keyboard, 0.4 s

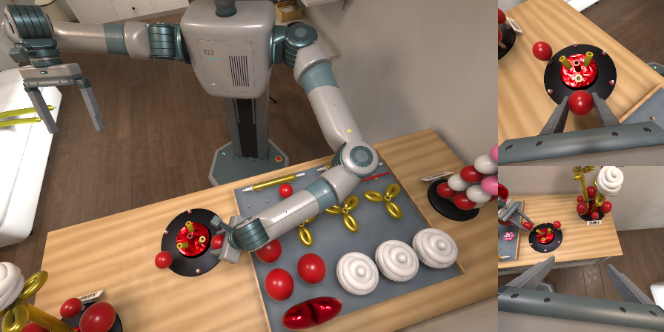R -532 486 447, 1 87 -50, -100 0 -2, 128. L -156 814 190, -50 86 12, 25 1 97, 54. Base. Camera 882, -5 85 52, 100 6 0

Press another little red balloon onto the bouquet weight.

R> w1 L> f17 x6
